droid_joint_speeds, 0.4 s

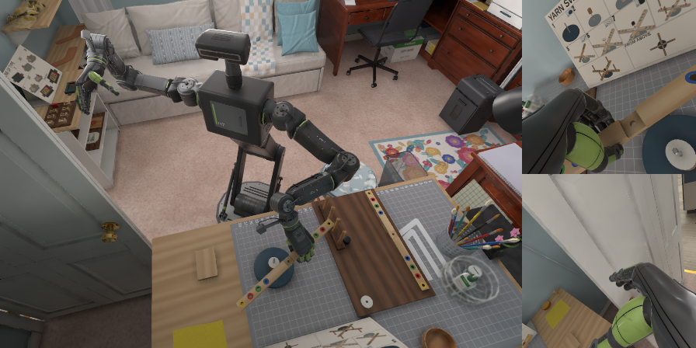R joints 78 86 -17 112 -77 85 -89, 372 -336 1386, 40 77 -49, 84 -52 -13, 96, tips 15 -12 123, 21 106 124, 4 106 125, -13 107 122, -28 104 102. L joints 67 68 -63 105 45 -98 89, 487 442 1016, 1 1 -100, -51 -86 -1, 24, tips 15 -26 124, 20 -65 126, 3 -65 125, -13 -64 122, -28 -61 110. Torso joints 466. Base. Camera 854 493 1970, -54 -26 -80, -39 92 -3

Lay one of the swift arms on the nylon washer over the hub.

[0.00, 0.01, 0.00, 0.00, 0.01, 0.00, 0.00, 0.00, 0.000, 0.000, 0.000, 0.000, 0.000, 0.000, 0.000, 0.000, 0.000, 0.000, 0.000, 0.000, 0.000, 0.000, 0.000, -0.04, -0.15, -0.04, -0.09, -0.09, 0.13, -0.07, 0.90, 0.000, 0.000, 0.000, 0.000, 0.000, 0.000, 0.000, 0.000, 0.000, 0.000, 0.000, 0.000, 0.000, 0.000, 0.000, 0.000, 0.000, 0.000, 0.000]
